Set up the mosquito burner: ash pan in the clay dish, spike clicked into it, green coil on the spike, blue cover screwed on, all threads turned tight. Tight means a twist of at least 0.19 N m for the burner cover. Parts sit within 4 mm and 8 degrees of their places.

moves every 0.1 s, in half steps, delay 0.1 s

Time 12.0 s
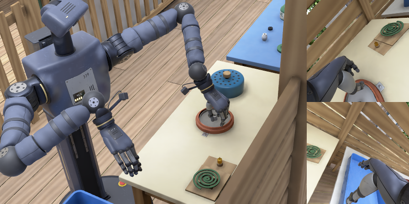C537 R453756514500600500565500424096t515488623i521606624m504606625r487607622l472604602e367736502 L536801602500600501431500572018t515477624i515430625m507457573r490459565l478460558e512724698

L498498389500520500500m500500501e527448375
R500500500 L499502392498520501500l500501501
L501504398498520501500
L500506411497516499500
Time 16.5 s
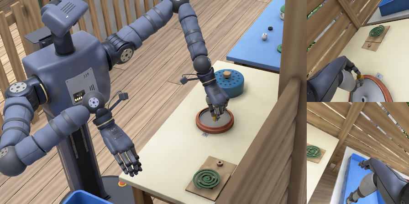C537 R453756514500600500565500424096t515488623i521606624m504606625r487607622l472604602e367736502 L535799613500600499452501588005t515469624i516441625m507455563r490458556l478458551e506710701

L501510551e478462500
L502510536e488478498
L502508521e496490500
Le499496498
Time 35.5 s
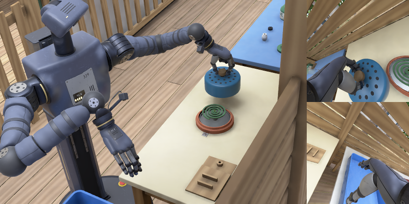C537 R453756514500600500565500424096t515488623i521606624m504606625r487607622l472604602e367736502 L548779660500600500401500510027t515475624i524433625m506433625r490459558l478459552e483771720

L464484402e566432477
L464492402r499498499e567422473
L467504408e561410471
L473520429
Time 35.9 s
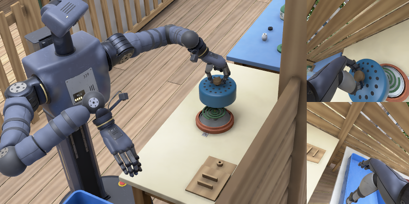C537 R453756514500600500565500424096t515488623i521606624m504606625r487607622l472604602e367736502 L540776639500600501401500510027t515475624i524433625m506433625r490458556l478459551e497755715

L480536450
L489546474
L497548493
L500542500
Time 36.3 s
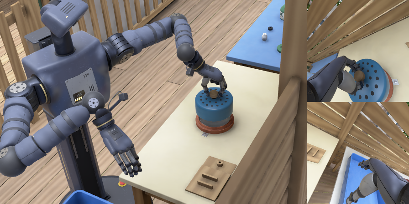C537 R453756514500600500565500424096t515488623i521606624m504606625r487607622l472604602e367736502 L536783627500600501401500510027t515475624i524433625m506433625r490457556l478459551e505742710

L500528500
L500514500
hold
L500500500
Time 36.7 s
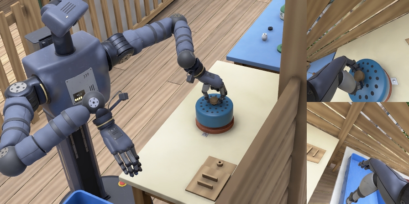C537 R453756514500600500565500424096t515488623i521606624m504606625r487607622l472604602e367736502 L536790627500600500401500510027t515475624i524433625m506433625r489457556l478459551e504743711

hold
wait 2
L498504501
L498508501
L500512500
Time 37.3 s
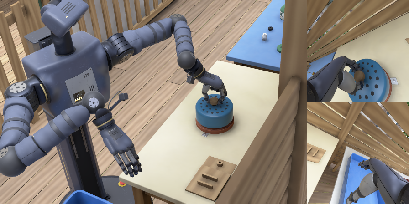C537 R453756514500600500565500424096t515488623i521606624m504606625r487607622l472604602e367736502 L535792627500600500401500510027t515475624i524433625m506433625r489457556l478459551e504743711

L500512500500504500500
L500508500500520500500
L500504500500542500500e465552530
L498504501500568500500e448562536
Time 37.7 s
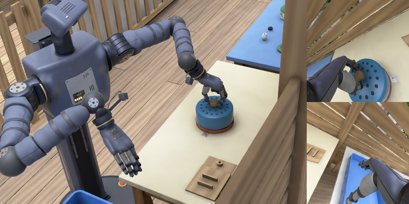C537 R453756514500600500565500424096t515488623i521606624m504606625r487607622l472604602e367736502 L536793627500600500404500526027t515475624i524433625m506433625r489457556l478459551e500749714

L498504501500586500500
L498504501500594500500
L498502501500596500500
L500502500500596500500
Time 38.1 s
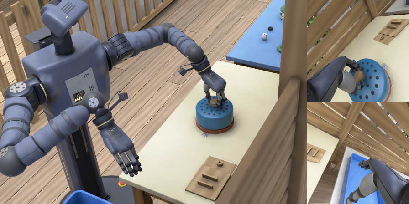C537 R453756514500600500565500424096t515488623i521606624m504606625r487607622l472604602e367736502 L536793627500600501442499581027t516475624i524433625m506433625r489457556l478459551e491758719

L500502500498596501500e518480491
L498502501498596501500
L498502501500598500500
L499502498500600500500
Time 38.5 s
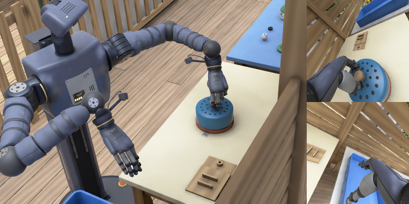C537 R453756514500600500565500424096t515488623i521606624m504606625r487607622l472604602e367736502 L536793627500600500501500600027t516475624i524433625m506433625r489457556l478459551e495754717

L498502501500600500500
L498502501500598500500
L500502500500598500500e560386413
L500500500500598500500
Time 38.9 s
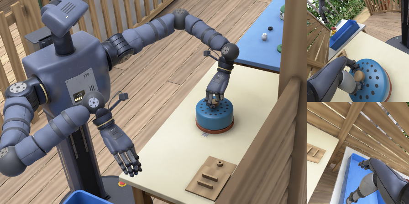C537 R453756514500600500565500424096t515488623i521606624m504606625r487607622l472604602e367736502 L536793627500600500570500572027t516475624i524432625m506433625r489457556l478459551e508735706

L498500501500600500500
L498500501500600500500
L498500501500600500500
L498500501500598500500
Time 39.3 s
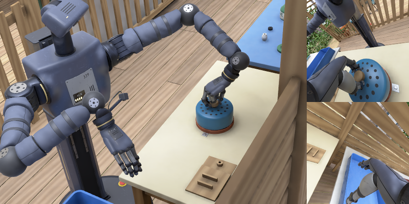C537 R453756514500600500565500424096t515488623i521606624m504606625r487607622l472604602e367736502 L536794627500600500600500504027t516475624i524433625m506433625r489457556l478459551e517719685

L500500500500598500500t502466487m499516494
L500500500500598500500e504470442
L500500500500598500500e497458450
L500500500500584500500
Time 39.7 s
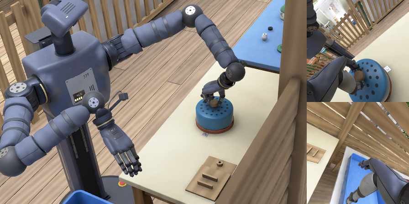C537 R453756514500600500565500424096t515488623i521606624m504606625r487607622l472604602e367736502 L536794627500600500576500435027t516475624i523433625m505433625r489457556l478459551e520714671

L500500500500562500500
L500500500500536500500
L500500500500514500500
hold
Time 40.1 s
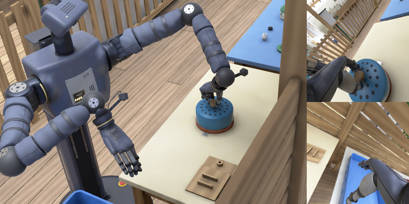C537 R453756514500600500565500424096t515488623i521606624m504606625r487607622l472604602e367736502 L536794627500600500544500410027t516475624i523433625m505433625r489457556l478459551e519710666

hold
L500500500500502500500t501477493i499512496m500510496
L500500500500504500500t500495499i500503499m500503499
Lt500501500i500499500m500499500
L500500500499498498500
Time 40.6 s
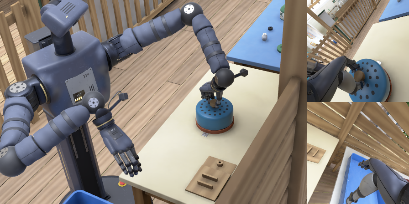C537 R453756514500600500565500424096t515488623i521606624m504606625r487607622l472604602e367736502 L536794627500600501542501409028t516475624i524432625m505433625r489457556l478459551e519709666

L500500500500478500500t500501500i499499500m500499500
L498500501500454500500t500502500i500498500m500498500
L500502500500428500500t500508500i500492500m500492500r500502502l500501501
L500502500498406501500i500492500m501493500r500501504l500501503
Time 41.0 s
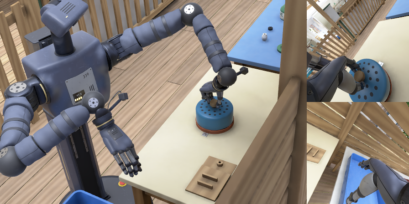C537 R453756514500600500565500424096t515488623i521606624m504606625r487607622l472604602e367736502 L535794627500600500557500418033t516478624i523430625m505431625r489457556l478459551e519710667

L501500502498398501500t499504500i500496500m501496500r500502507l501503504
L501498502500398500500t499500500l501501505
L500498500500398500500r500500504
L500500500500398500500t500499500i500501500r500500502l501500502
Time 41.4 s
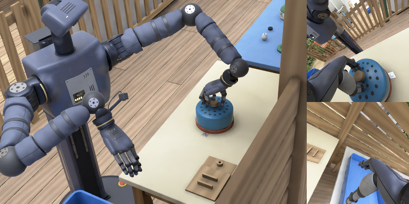C537 R453756514500600500565500424096t515488623i521606624m504606625r487607622l472604602e367736502 L536794627500600500598500479045t515484624i524423626m506424625r490459562l478461555e519715676

L498500501500396500500t500499500r500500502l500500502
L499500503500398500500
L499500503500402500500r500500502l500500502
L498500501500404500500
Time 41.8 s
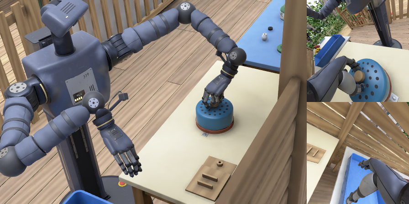C537 R453756514500600500565500424096t515488623i521606624m504606625r487607622l472604602e367736502 L536794627500600500584500555043t515483624i524424626m506424625r490459565l478461558e513723696

L497500497500404500500r500501501e436666576
L498500496500400500500
L501500502500396500500
L501498502500394500500e444558532
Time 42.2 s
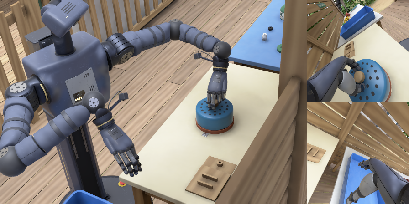C537 R453756514500600500565500424096t515488623i521606624m504606625r487607622l472604602e367736502 L535794627500600500525500597043t515483624i524424626m506424625r490460566l478461559e500754713

L498500501500396500500
L498500501500400500500e474538504
L500500500501402502500e491550482
L502500499501402502500
